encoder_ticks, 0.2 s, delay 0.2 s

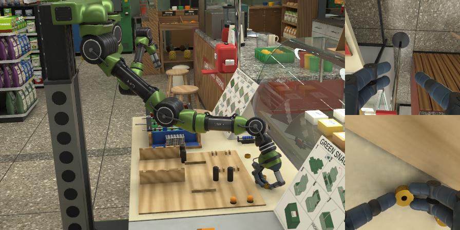R joints 24 43 48 -21 -60 -143, 688 -521 801, -3 5 -100, -57 82 6, 15, tips 0 -16 128, 12 16 130, -12 16 130. L joints 64 27 120 0 -103 -150, 347 667 1048, 34 -3 -94, 6 100 -1, 35, tips 0 27 145, 12 -26 147, -12 -26 146. Torso joints 567. Base. Camera 251 -1919 1559, 6 95 -31, 100 -8 -4
2321,2540,2590,1814,1364,416,15,0,-16,128,12,16,130,-12,16,130,2781,2356,3412,2053,874,340,35,0,27,145,12,-26,147,-12,-26,146,567,0,0,2048

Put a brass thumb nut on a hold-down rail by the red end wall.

2319,2534,2611,1816,1350,412,0,0,-10,126,12,10,128,-12,10,128,2782,2356,3412,2054,874,340,36,0,27,145,12,-26,147,-12,-26,146,567,0,0,2048
